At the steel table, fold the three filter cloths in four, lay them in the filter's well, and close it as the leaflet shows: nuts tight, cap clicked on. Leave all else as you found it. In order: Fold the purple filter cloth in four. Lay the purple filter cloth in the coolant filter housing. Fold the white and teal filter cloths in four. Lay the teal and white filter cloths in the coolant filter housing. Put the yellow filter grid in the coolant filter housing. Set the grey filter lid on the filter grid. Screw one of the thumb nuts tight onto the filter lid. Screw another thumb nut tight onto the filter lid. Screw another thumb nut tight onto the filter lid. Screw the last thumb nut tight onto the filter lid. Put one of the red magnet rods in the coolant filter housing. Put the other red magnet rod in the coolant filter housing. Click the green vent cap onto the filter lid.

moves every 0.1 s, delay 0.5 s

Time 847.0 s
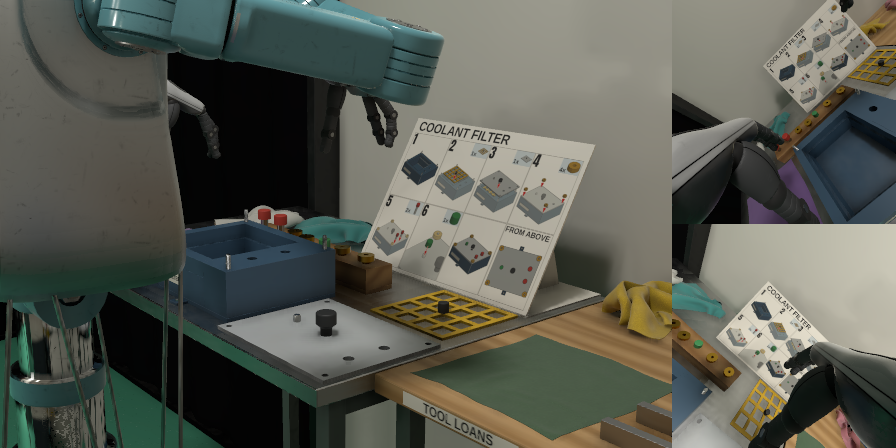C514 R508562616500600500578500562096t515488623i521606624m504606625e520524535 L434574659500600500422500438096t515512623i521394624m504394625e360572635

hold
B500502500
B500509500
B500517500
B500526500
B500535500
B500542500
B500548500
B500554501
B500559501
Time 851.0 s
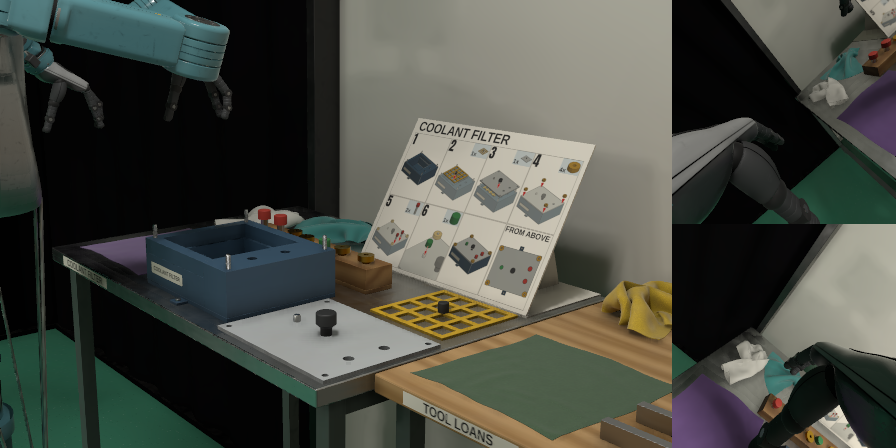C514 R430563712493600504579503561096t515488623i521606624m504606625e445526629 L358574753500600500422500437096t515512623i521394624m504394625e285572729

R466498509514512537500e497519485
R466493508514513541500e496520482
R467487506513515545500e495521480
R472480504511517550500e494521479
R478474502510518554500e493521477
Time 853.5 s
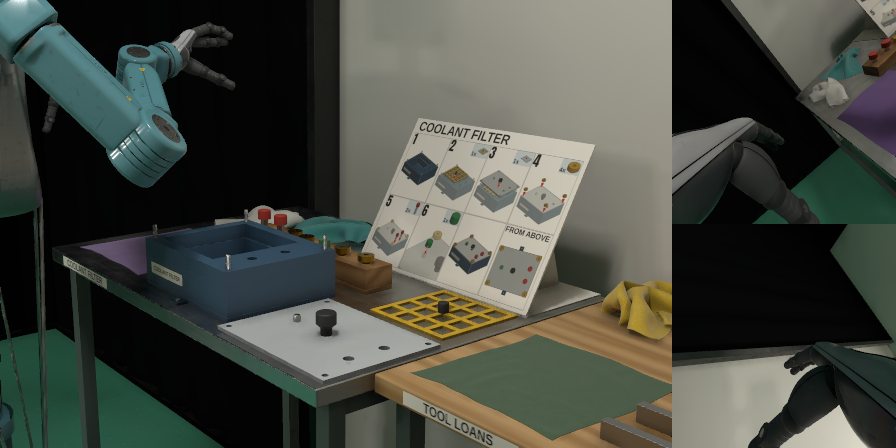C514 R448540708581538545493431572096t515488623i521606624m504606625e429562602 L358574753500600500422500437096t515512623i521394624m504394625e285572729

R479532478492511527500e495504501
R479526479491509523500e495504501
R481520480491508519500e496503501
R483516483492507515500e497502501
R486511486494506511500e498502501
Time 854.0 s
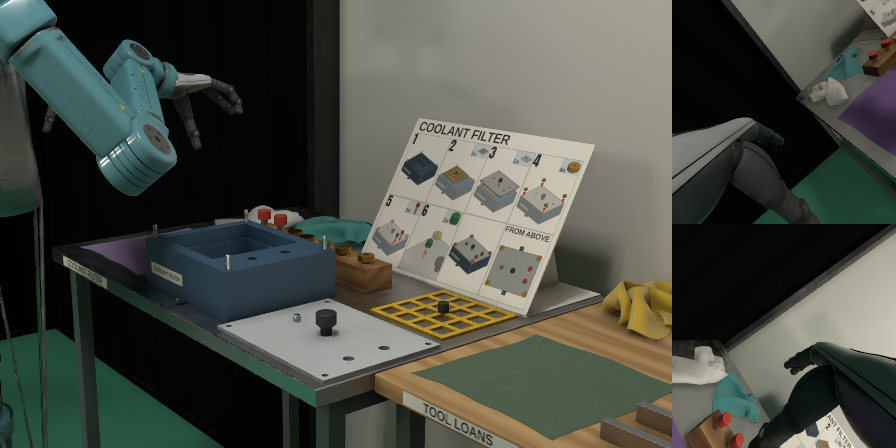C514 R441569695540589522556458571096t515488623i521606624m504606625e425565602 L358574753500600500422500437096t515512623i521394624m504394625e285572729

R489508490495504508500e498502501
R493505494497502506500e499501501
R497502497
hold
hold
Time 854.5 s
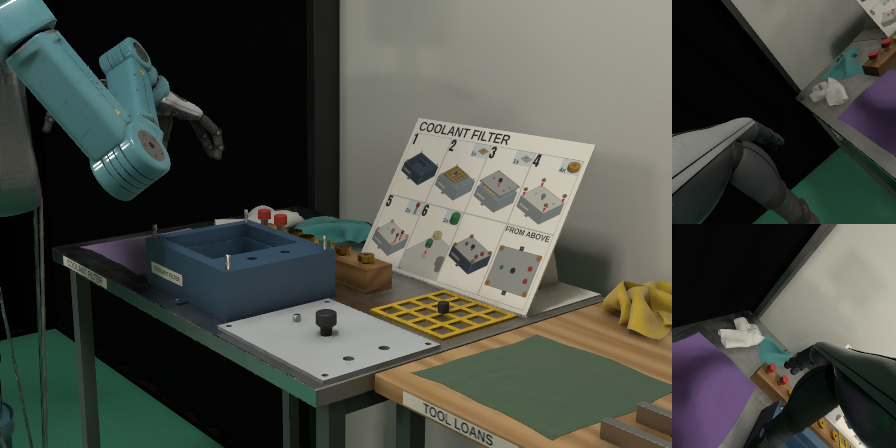C514 R430581684507600504576492564096t515488623i521606624m504606625e423567602 L358574753500600500422500437096t515512623i521394624m504394625e285572729

hold
R497508498t500504501i500496501m500495500 L514508490t500496501i500504501m500505500
R493516496t500507502m500497500 L528516481t500493502m500503500
R492520494499501500500t500501500i500499500m500498500 L534519477t500499500i500501500m500502500
R493520495t500504500i500496500m500495500 L533519477t500496500i500504500m500505500
R492520495t500505500i500494500m500490500 L533519477500501499500t500495500i500506500m500510500
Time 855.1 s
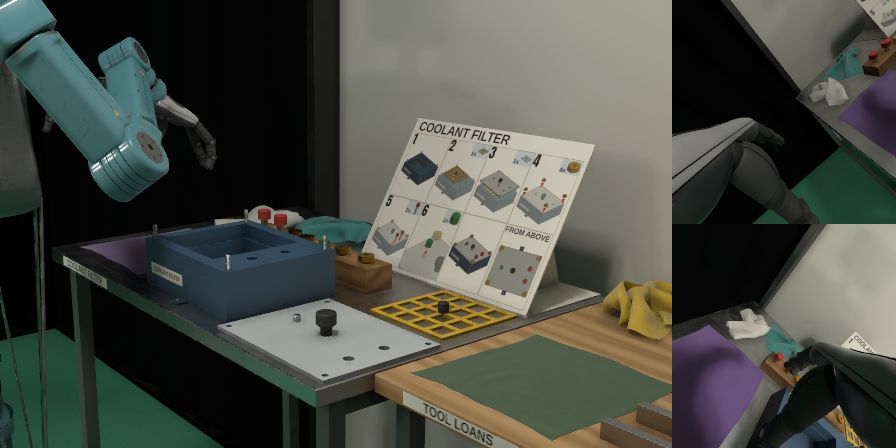C514 R427583681500600500578500562096t515488623i521606624m504606625e422568602 L358574753500600500422500437096t515512623i521394624m504394625e285572729

R492518495t500506500m500489500 L531518478t500494500m500511500
R495511497t500506500i500495500m500495500 L520511486t500494500i500505500m500505500
L507504495
R500500500t500510501i500493501m500497500 Lt500491501i500507501m500503500
Rt500502500i500497500m500499500 Lt500498500i500503500m500501500
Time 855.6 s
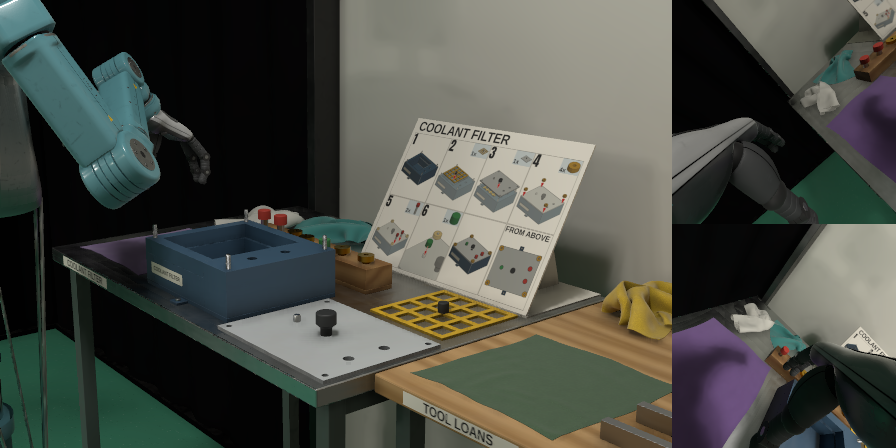C514 R424590679500600499579500562095t515492624i521602625m504603625e419570598 L371582745499600500422500437095t515508624i521398625m504398625e294576725

Rt500506500i500496500m500498500 Lt500494500i500504500m500502500
R500500500t500498500i500501500m500501500 Lt500502500i500499500m500499500
R498505499t500502500i500497500m500496500 L500507493t500498500i500503500m500504500
R494514497t500505500i500496500m500497500 L501521482t500495500i500504500m500503500
R492522494t500501500i500499500m500498500 L502531473t500499500i500501500m500502500
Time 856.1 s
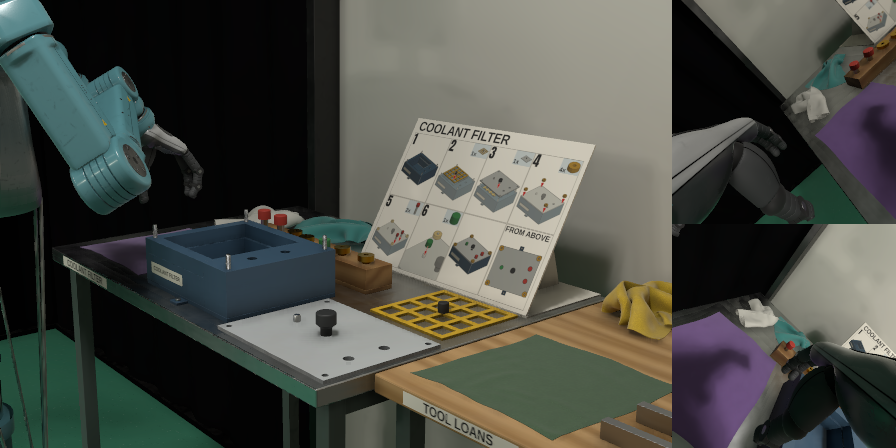C514 R422595678500600499579500562079t515500624i521594625m504593625e417571595 L380587739500600500422500438078t515500624i521406625m504407625e300578721

R491524493t500504500i500496500m500495500 L502533470t500496500i500504500m500505500
R491523494t500504500i500496500m500495500 L502533469t500496500i500504500
R491523494t500504500i500496500m500495500 L502534470t500497500i500504500m500505500
R491524494t500508500i500493500m500492500e494501490 L502534470t500493500i500507500m500508500
R490523494t500504500i500496500m500495500 L502533470t500496500i500504500m500505500
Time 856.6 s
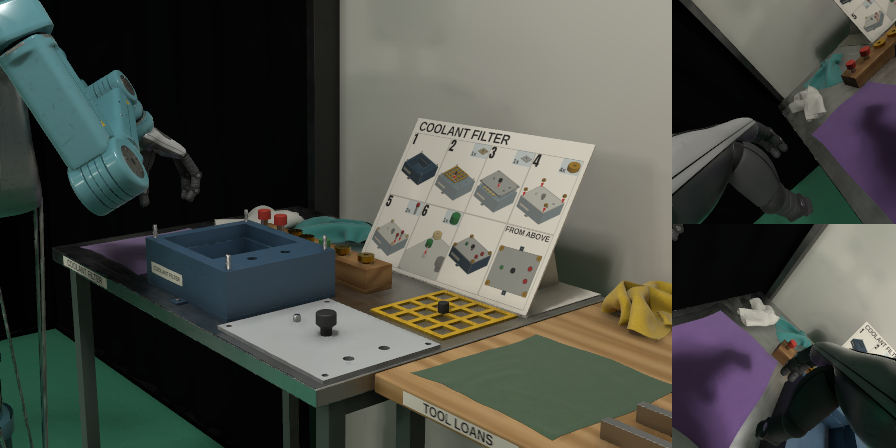C514 R421598678500600500579500562068t515506625i521588626m504589625e416572594 L380591735500600500422500438068t515495625i521412626m504411625e298579718

R493518495t500503500i500495500m500495500 L501525476i500505500m500505500
R496509498t500503500i500495500m500495500 L500512489t500497500i500505500m500505500
Rt500503500m500496500 L500503498t500496500m500504500
Rt500504500
Rt500505499i500496499m500498499 Li500503500m500501500
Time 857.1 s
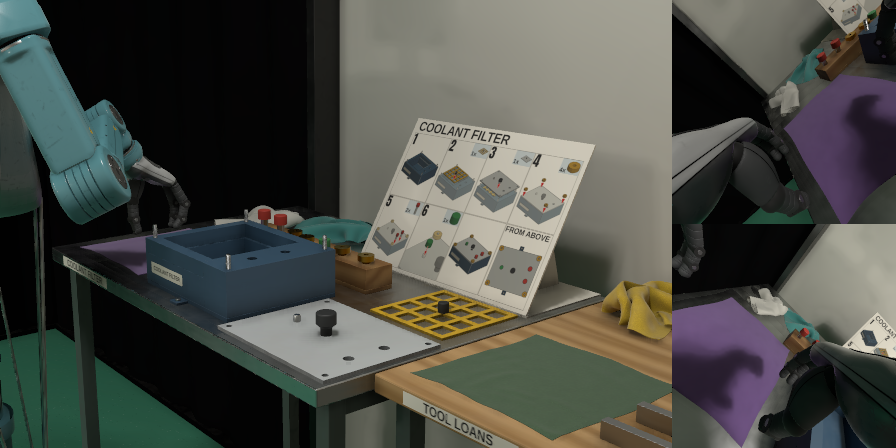C514 R416611674500600499579500562057t515511625i521583626m504583625e411573588 L382609719500600500422500438057t515490625i521417626m504417625e292581706

R500505500t500501500i500499500m500499500 L500505500i500501500
R499514500m499500500 L500514499t500499500
R498521500m500501500 L499521499i500499500
R499523500 L499523499
R499520500 L499520499
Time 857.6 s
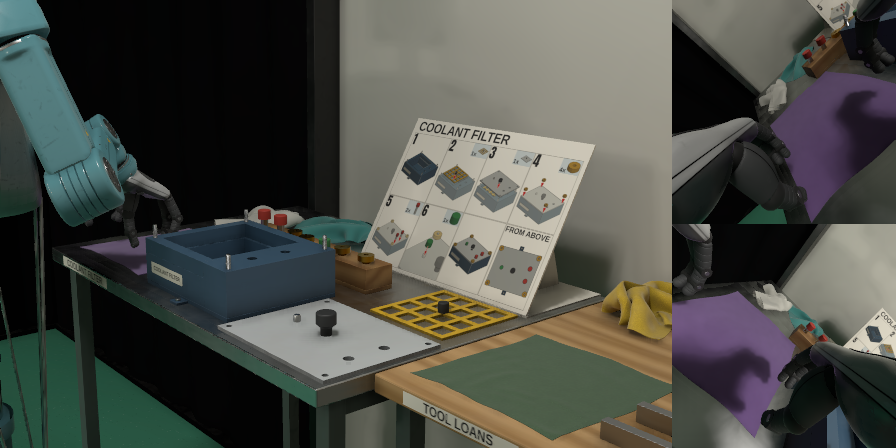C514 R414615673500600499579500562045t515516625i521576626m504576625e409574586 L382615713500600500421500438045t515484625i521424626m504424625e291581701

R499513500 L499513499
R500507500 L500507499
R500505500 L500505500
R500504499 L500504500
hold
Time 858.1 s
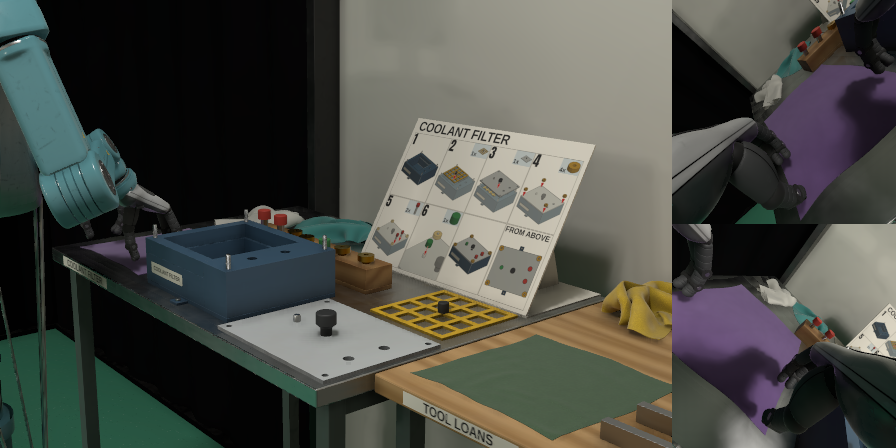C514 R413623673500600499579500562042t515518625i521575626m504575625e407574585 L382623713500600500421500438042t515482625i521425626m504425625e289581701

hold
R500502500 Lm500499500
Ri500501500 Lt499499500
Rt500502500i500499500 Lt500496500i500503500m500501500
Rt500509499i500494499m500498500 Lt500490499i500507499m500503500
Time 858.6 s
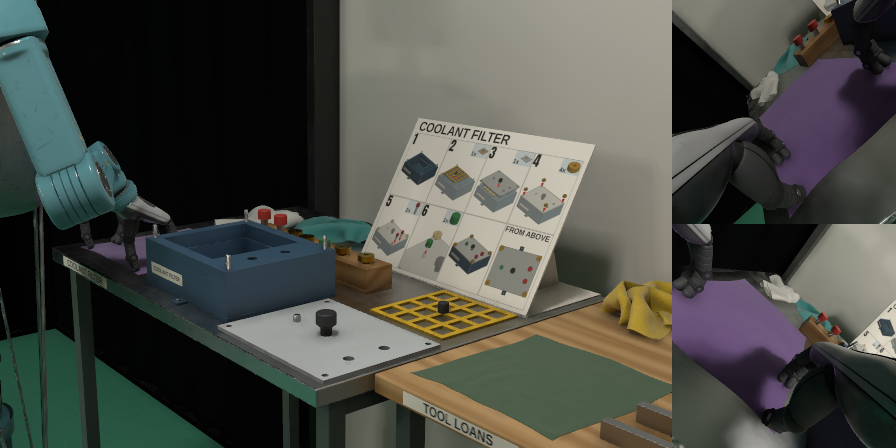C514 R413627673500600500579500562042t515518625i521575626m504576625e406575585 L382627713501600500421501438042t515482625i521425626m504425625e289581700

Rt501515497i500490498m500496499 Lt501483497i500511498m500506499
Rt501519496i500488498m500494499 Lt501484497i500510498m500506499
Rt502520495i500487497m500493499 Lt501487497i500509498m500506499
Rt501512497m500494500 Lt500496499i500504500m500504500
Rt500506499i500494499m500495500 Lt500500501m500503500
Rt499499501i500499500 Lt499503502i500499501
Rt499497502i500500501 Lt500501501i500501501m500502501
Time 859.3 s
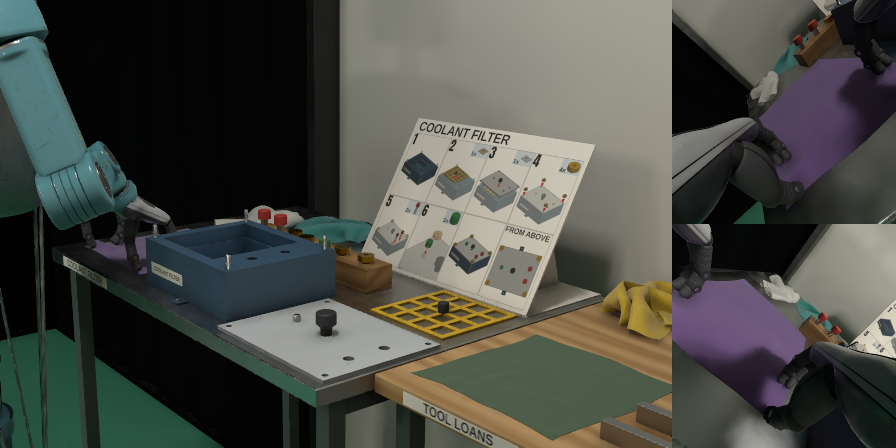C514 R413627673500600500579500562032t515525624i521570625m504574625e406575585 L382627713500600500421500438030t515474624i521431625m504428625e289581700

R500501500t499497502 Li500501500
Ri500499501m500499501 L500501500t500499500i500502500m500503501
Rt500504499i500496499m500497500 Lt500495499i500504499m500504500
Rt500507498i500494499m500496500 Lt500493498i500505499m500504499
Rt501511496i500492498m500495499 Lt501486495i500510497m500506498
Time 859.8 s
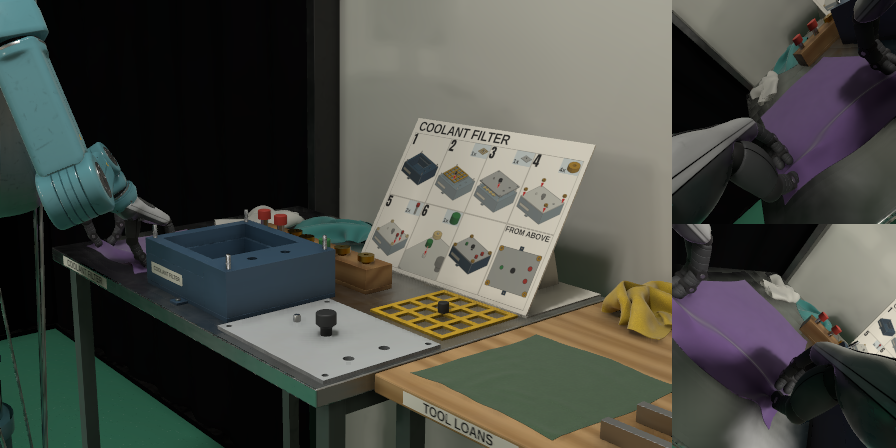C514 R413628673500600500579500562006t517541620i521559623m504565624e406575585 L382628713500600500421500438013t516465622i521438624m505434624e289581700

Rt501514495i499490497m500495499 Lt501485494i499511496m500506498
Rt502518492i499486495m500493498 Lt502482492i499512495m500507498
Rt502518492i499485494m500494498 Lt502480491i499513495m500506498
Rt503520490i499483493m500494498 Lt503478490i500515494m500507498
Rt503520490i499482492m500495498 Lt503477489i500516493m500507497
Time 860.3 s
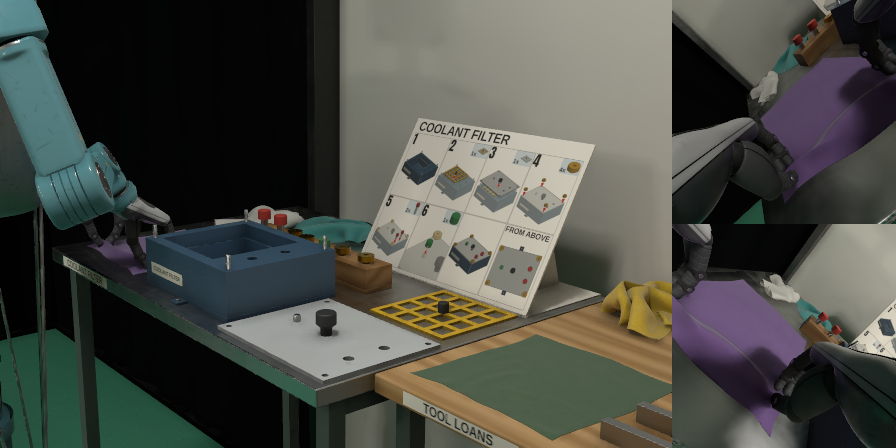C514 R413628673500600500579500562005t516540622i521557623m504562624e406575585 L382628713500600500421500438005t516461622i521442624m505439624e289581700

R500503499t503521489i499481492m500494498 Li499518493m500508497
Lt502476488
Rt503520490m501494498 Li497518492m501509497
Rt503521490i498482492m501494498 Lt502475488i498519492
Rt504522489 Lt502474487i499519491m501508497
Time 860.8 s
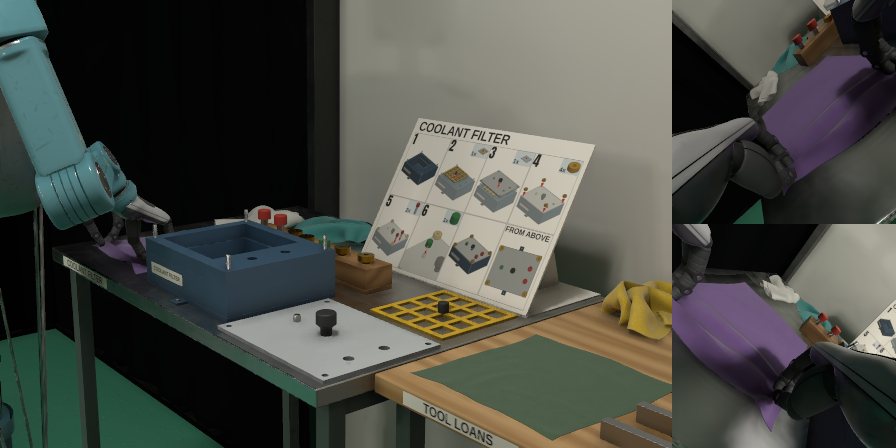C514 R413627673500600500579500562000t516545621i521556624m504556622e406575585 L382628712500600500421500438000t516458621i521444624m504443623e289581700

Rm500493497 Lt503474487
Rt503523488i497481491m500492496 L500502501i503520491
Lt503474487
hold
Ri497482491m500495498
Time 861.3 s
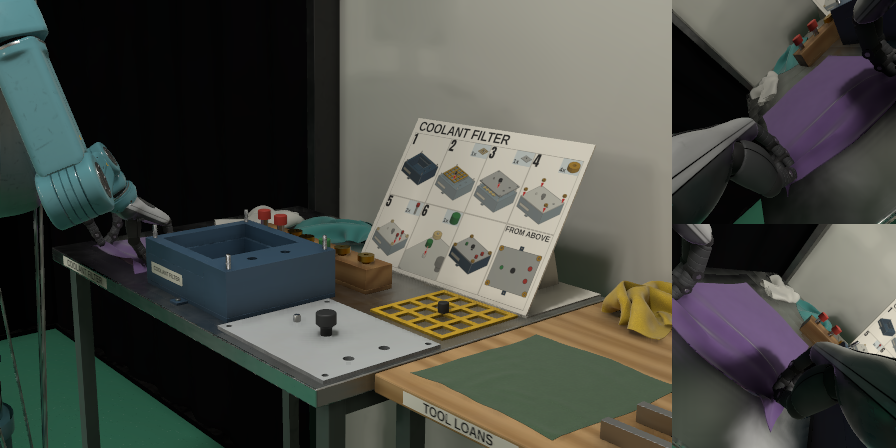C514 R413628673500600500579500562000t516546621i521554624m505554623e406575585 L382627712501600500421500438000t516459622i519444624m505446623e289581700

Li501521491m500507497
Lt502473487
hold
Ri498481491 Lm500507496
Lt501473486i499522490m500506497
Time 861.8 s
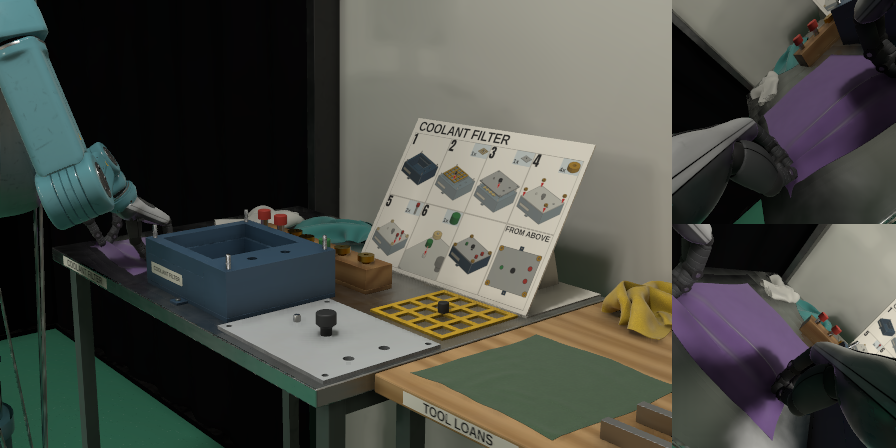C514 R413628673500600500579500562000t514550620i523552624m504551622e406575585 L382627713501600500421501438000t517458622i519444625m505447623e289581700

Lm500506497
Lt501473486
R500500500t505520490 L499501500
R499494500m501495498 L499495500t501472486
R499488501 L498489500e500500504
R499485501t505520489e505498502 L498485501i499523489e500499505
R499485501i497481490m501494497e505498502 L499485501m500505498
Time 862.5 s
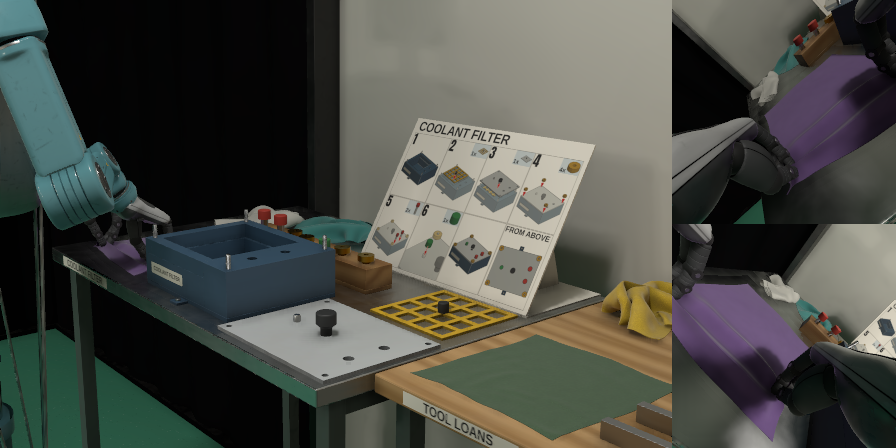C514 R413628673500600500579500562000t514550620i522551624m504551622e406575585 L382627713501600500421501438000t519458623i521444625m505451622e289581700

R498485501e503499502 L499485501i499524489
R499487501 L499487501t501472485
L499493501
R500498500 L500498500
Rt505519489i498481491 Li499524489
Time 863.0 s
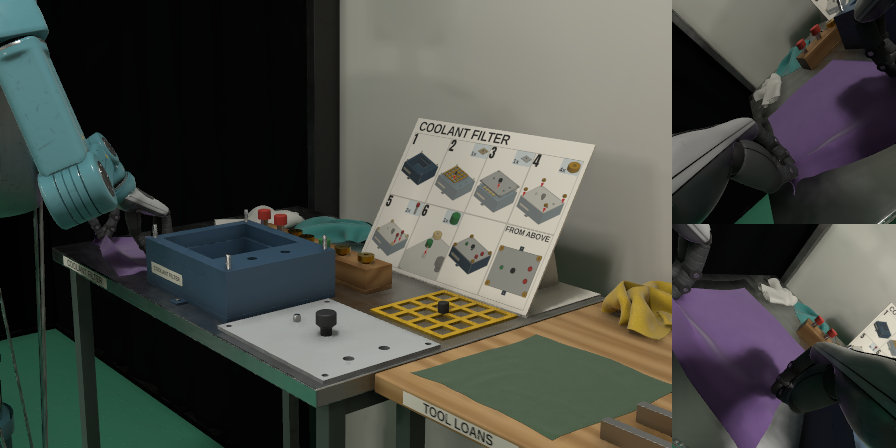C514 R413623673500600500579500562000t514551620i522551625m504551623e407575585 L381623713500600500421500438000t519457623i520443626m505451622e288581701

Rt503512493i499486494m499497499
Rt502505497i500491497m499500501
Rt500497500i499497500m499502502
Rt499490502i499505502m499504502 Lm501504498
R498501500500501500500t499490502i499505502m500504502
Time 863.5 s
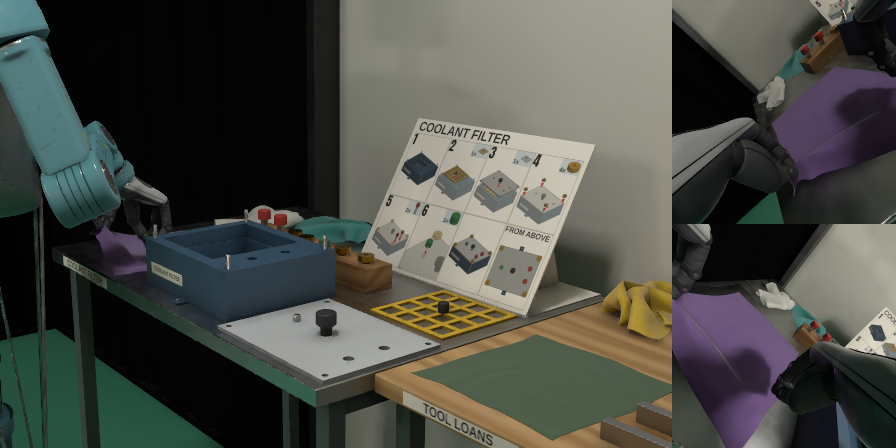C514 R412618673500600500579500562000t514551620i522552625m505551623e408574586 L381618713500600500421500438000t518457623i520444626m504452622e288581702

R496502499500502500500t500489502i500505501m500505502
R495503499499504501500t500485502i500510501m500508501
R495503499499504501500t500492502i500507501m500503501
R495503499499504501500t500491501i500509500m500507500
R494504498499504501500t501497501i499503500m500502500
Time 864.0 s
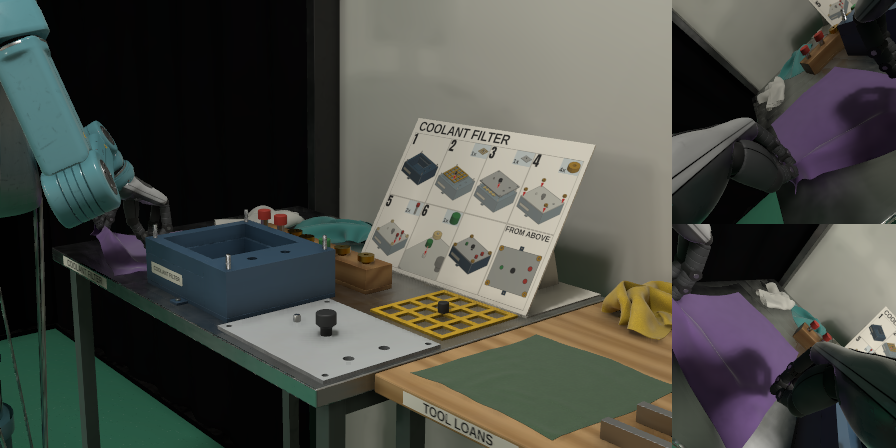C514 R412618673500600500579500561000t513548620i523551625m503552624e408574586 L381618713500600500421500438000t519457623i522444626m505453622e289581702

R494504498499504501500t501493501i499507499m501507499
R495503498500504501500t501497501i499503500m501503500
R495503498500504501500t501494501i499506500m501506500
R495503498499504501500t501498501i499502500m500503500
R495503499499504501500t501495500i499505499m500505499
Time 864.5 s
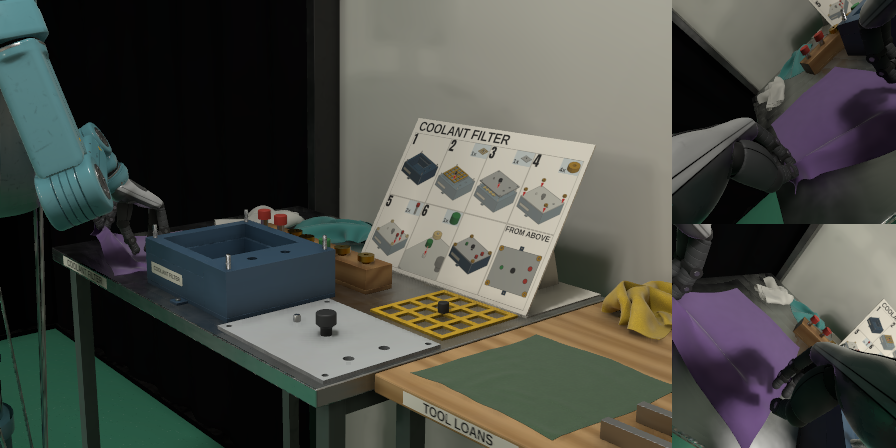C514 R410620673498600498583502556014t513533623i523562627m503561626e405576587 L381618713500600500421500438000t519457623i522444626m505453622e289581702

R495503499499504501500t501490500i500509499m500509499
R496504499i500509499m500509500
R498504500
R500505500i500503500
R500505500
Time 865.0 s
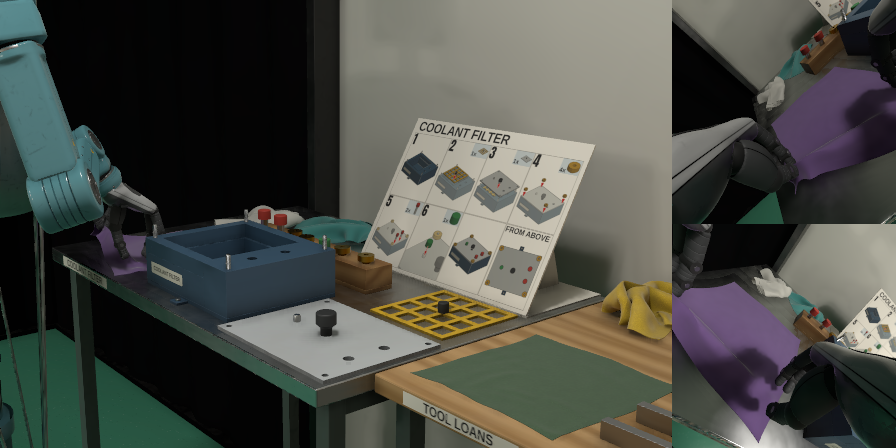C514 R407622672497600497586504550026t514527624i522567626m504567626e401577588 L381618713500600500421500438000t519457623i522444626m505453622e289581702

R500505500t500499500m500501500
R500504500
R500505500
R500506500
R500506500
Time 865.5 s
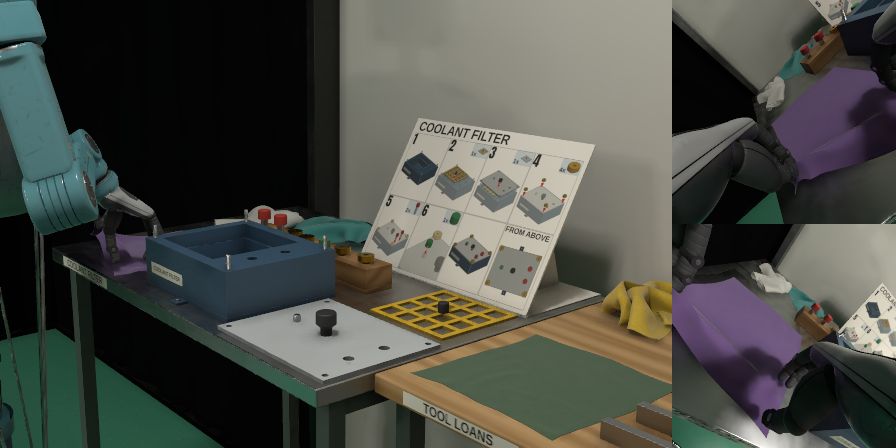C514 R405624671496600497588505547045t515517624i521577625m504577625e399578589 L381618713500600500421500438000t519457623i522444626m505453622e289581702

R500506500
R500505499
hold
hold
Rt500501500
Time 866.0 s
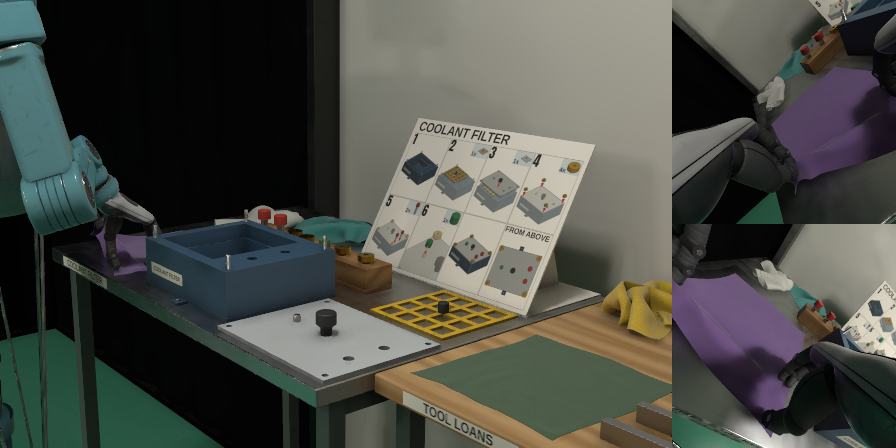C514 R405626671496600497588505547046t515517624i521577625m504577625e399578588 L381618713500600500421500438000t519457623i522444626m505453622e289581702

Rt500506500i500497500m500499500
Rt500501500i500500501m500501500
Rt500506499i500496500m500498500
Rt500501500i500498500m500498501
Rt500504500i500497500m500499501
Rt501512498i500492499m500497500
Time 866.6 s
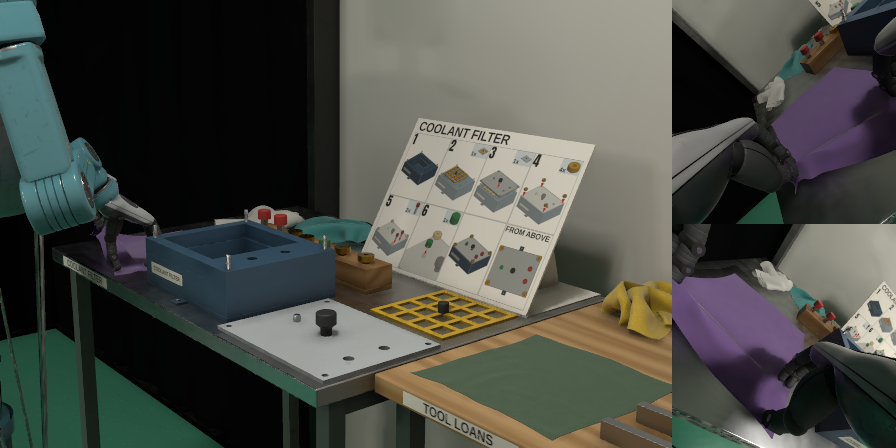C514 R406627671497600498588504547045t515517624i521576625m504576625e399578588 L381618713500600500421500438000t519457623i522444626m505453622e289581702

Rt500499500i500499500m500499500
Rt500504500i500497500m500497500
Rt500507499i500494499m500496500
Rt501518496i500489498m500493499
Rt502525491i499483495m500490497
R499503499t502522492i499485496m500491498
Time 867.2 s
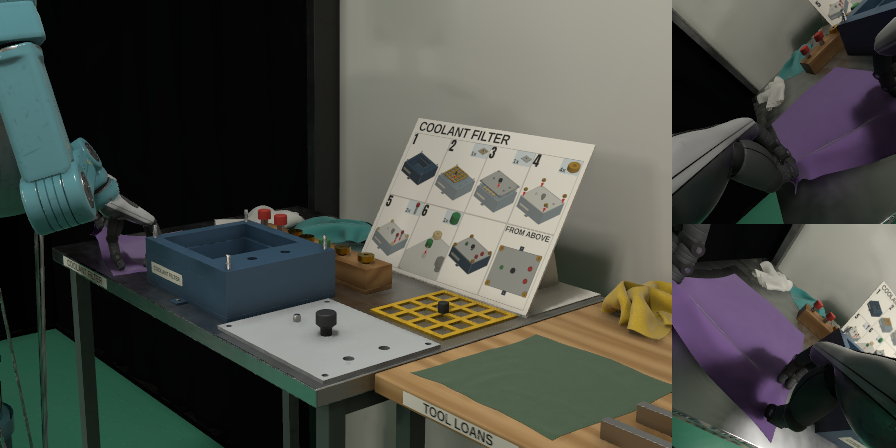C514 R406627671497600498588504547030t516527623i521570625m504573625e399578588 L381618713500600500421500438000t519457623i522444626m505453622e289581702

Rt501512495
Rt498481507i501510504m500504504
Rt499483506i501508503m500503503
Ri501508503m500503503
Rt500494502i501507503m500503503
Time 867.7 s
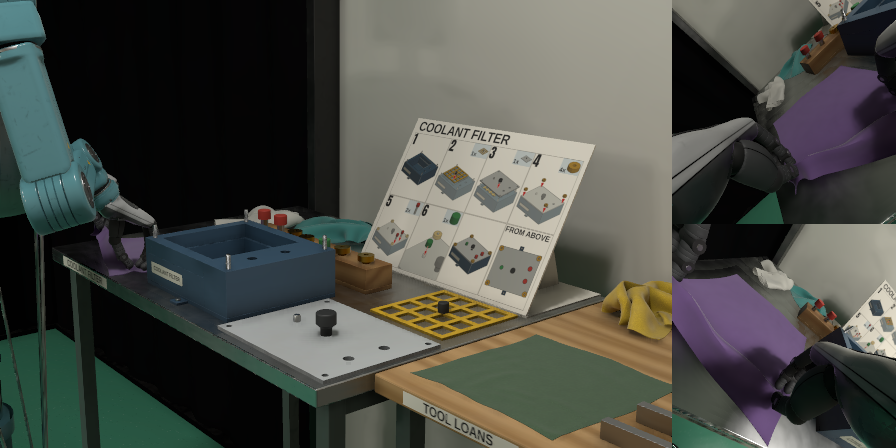C514 R406628671496600497588505547001t517544619i521557622m504564622e399578588 L381618713500600500421500438000t519457623i522444626m505453622e289581702

Rt500500501i500502502m500500502
Rt500506499i500501500m500501500
Rt501514497i500496499m500498499
Rt501515496i500495498m500497499
Rt501510497
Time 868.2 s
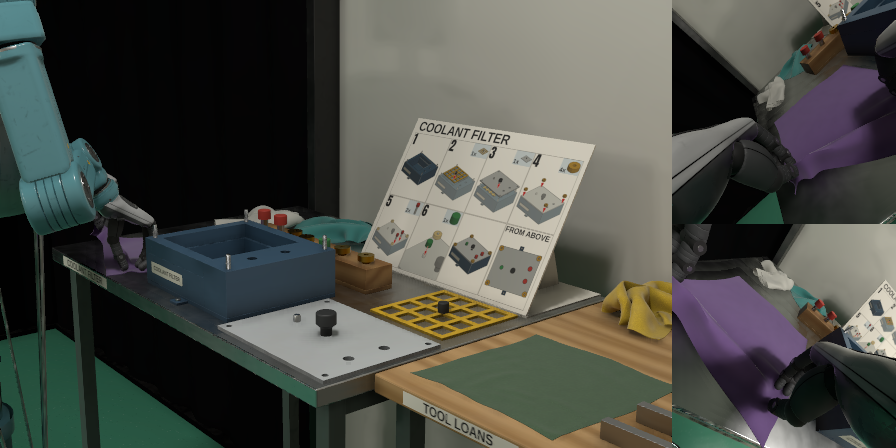C514 R405627671496600497588505547015t515531624i521560624m504562624e399578588 L381618713500600500421500438000t519457623i522444626m505453622e289581702

Rt501512495i500493498m500496499
Rt502513494i499492497m500496498
Rt503522489i499486494m500493497
Rt503523488i499485493m500492497
R500503499t503524488i499484493
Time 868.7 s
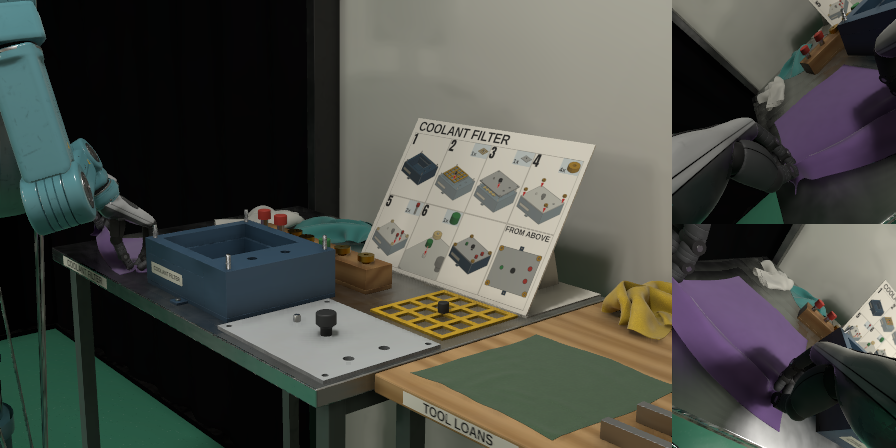C514 R406628671496600497588505547001t516542622i521557623m504559624e399578588 L381618713500600500421500438000t519457623i522444626m505453622e289581702

hold
Rt503525488i500483493m501492497
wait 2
Rt503526487i498482493m501491497
Rm500491496
hold
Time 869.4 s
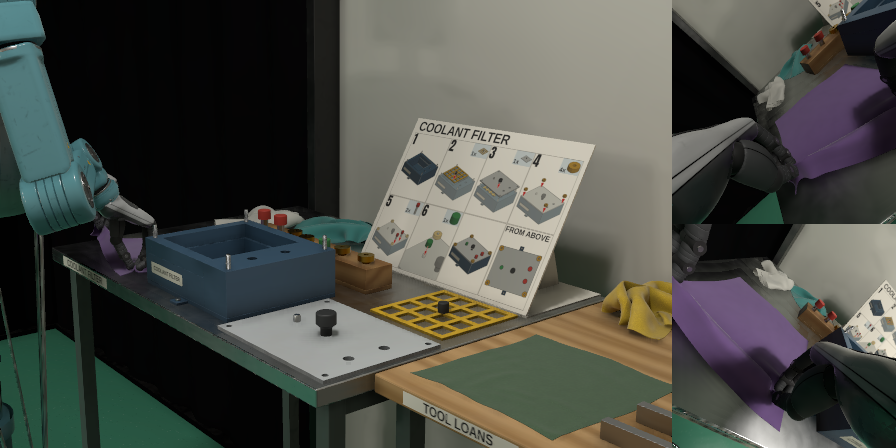C514 R405628671496600497588505547000t515543622i520557623m504557623e399578588 L381618713500600500421500438000t519457623i522444626m505453622e289581702

Rt503528486i496484492m500491496
Ri496487494
Rt503522488
Ri497486493
Rt504523488i501484492m501492497
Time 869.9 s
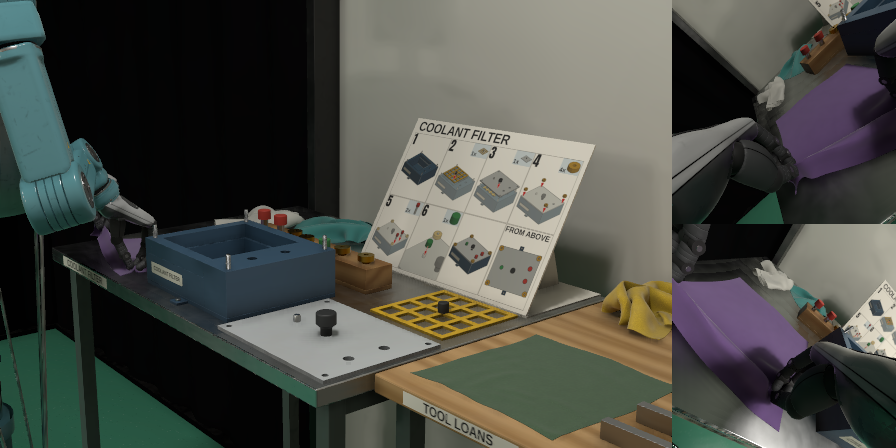C514 R406628671496600497588505547000t517542623i524554624m504556624e399578588 L381618713500600500421500438000t519457623i522444626m505453622e289581702

Ri502483492
hold
hold
Rt503523487m501491496
Rt503522488i494491495
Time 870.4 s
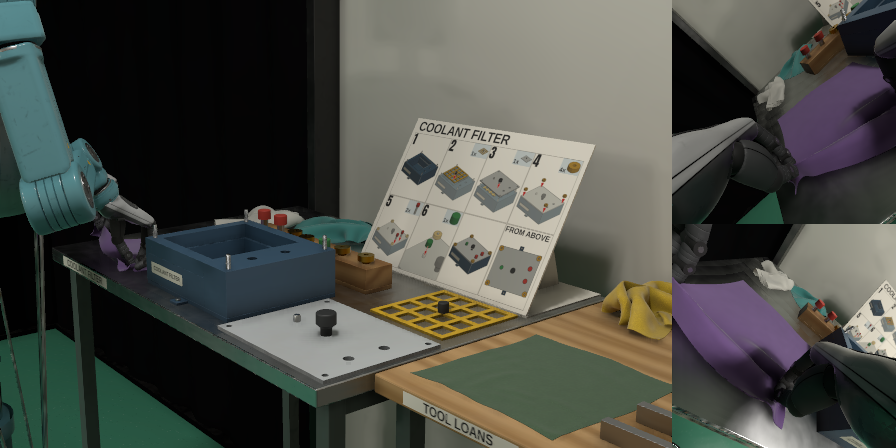C514 R405628672496600497588505547000t514547621i517554624m503554623e399578588 L381618713500600500421500438000t519457623i522444626m505453622e289581702

hold
hold
R502495501500499501500i496488494 L500498501499500501500
R504487503500497501500e510497502 L500496502499500502500
R506483505500496500500 L500495503499500502500
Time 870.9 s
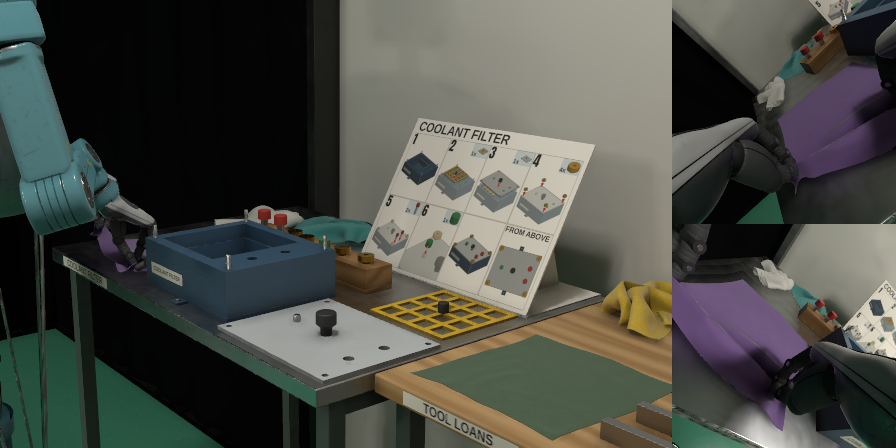C514 R405628671496600497588505547000t516549621i526548622m503555623e399578588 L381618713500600500421500438000t519457623i522444626m505453622e289581702

R506482505499496500500 L499495503498500502500
R506482505499496501500i495491495 L499496503498500502500
R506481505499496501500m502489495 L500495503498500502500
R508480507499496502500 L503490505498500503500
R510479509498497504500i495490495m501489495 L506484507497500504500
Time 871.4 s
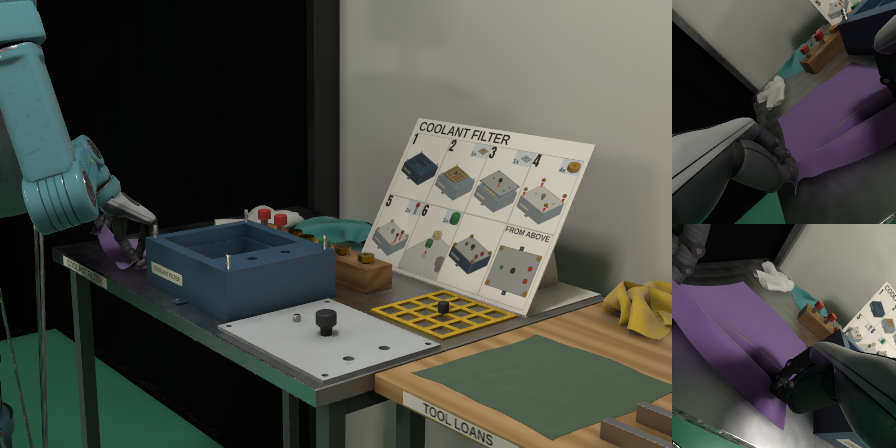C514 R406625672495600497587506549000t516552620i525548622m503556624e400578589 L380618713499600499421499438000t519457623i522444626m505453622e289581702

R511479511497497504500 L507481508496500505500e521499516
R512480511497497504500 L508482508496500505500e522497523
R513485511497497504500 L509487509497500505500e522497519
R513491510497498504500t503509495 L511492509497500504500e522498512
R513493510498498504500i496494497 L513493509497500504500e521496514
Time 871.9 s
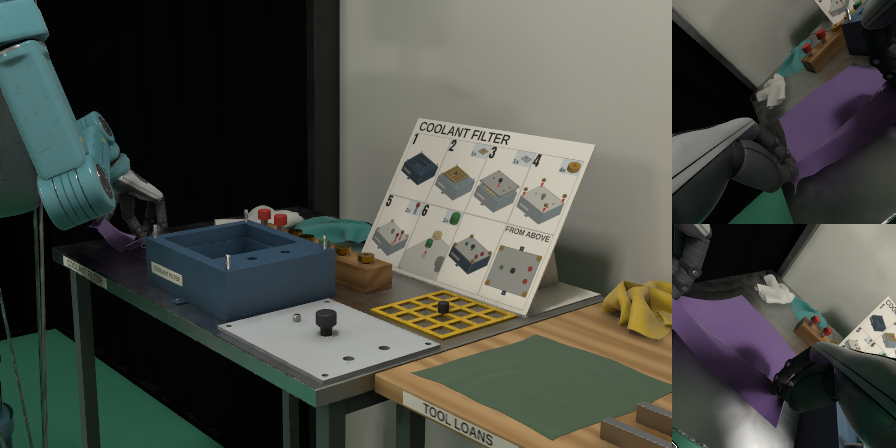C514 R409616674494600495583507555000t516554619i525547622m504556625e405576592 L380615715496600496422494438000t519457623i522444626m505453622e292581704

R513494510498499504500 L513494510497500504500e520494519
R513494510497499503500t503509495 L512494510497500503500e519494516
R512494509497498503500i497491495m501496499 L511495509497500503500e517495509
R507496506i497490495 L507496505
R503499502500500501500t504506496i498491496m501497499
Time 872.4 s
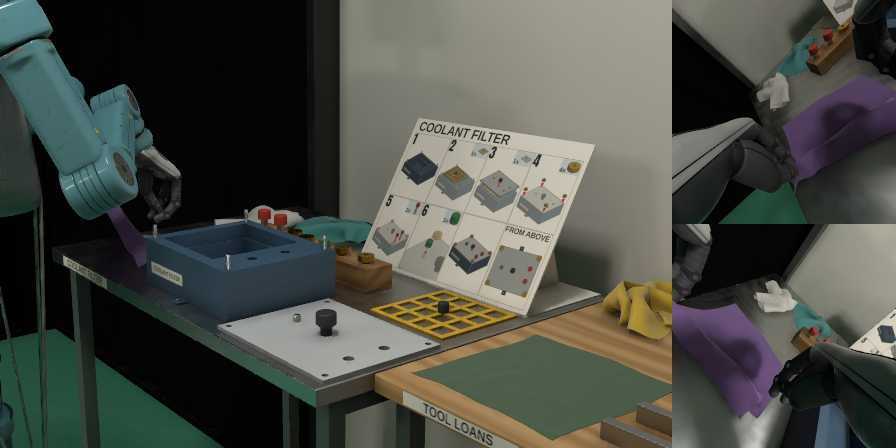C514 R415607680487598489579517559000t516562615i524544621m504548621e411574601 L385606720487599490423483439000t519457623i522444626m505453622e304580712

Rt502500501i500496497m499500500
Rt500493505i500501499m499503501
Rt499486508i500506500m499505502
Rt499482509i501508502m500506503
R499502500i502506501m499506502
